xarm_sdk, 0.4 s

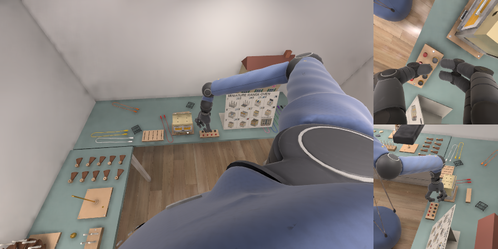R 603 -460 71, -1 0 -100, 100 4 -1, 16, tips 0 -20 158, 15 18 160, -15 18 160. Base. Camera 122 -46 934, 53 -29 -79, -49 -87 0
arm.set_servo_cartesian([603.3, -459.9, 71.0, -179.6, 0.3, 92.3])
arm.set_gripper_position(87)
arm.move_thumb(0.0, -20.3, 157.8)
arm.move_index(15.2, 17.7, 159.5)
arm.move_middle(-15.2, 18.0, 159.6)
base.move(0.0, 0.0, 0.0)

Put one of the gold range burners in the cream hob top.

arm.set_servo_cartesian([600.7, -462.8, 39.8, -179.9, -0.2, 92.7])
arm.set_gripper_position(92)
arm.move_thumb(0.0, -20.0, 157.8)
arm.move_index(15.2, 18.7, 159.7)
arm.move_middle(-15.2, 19.2, 159.8)
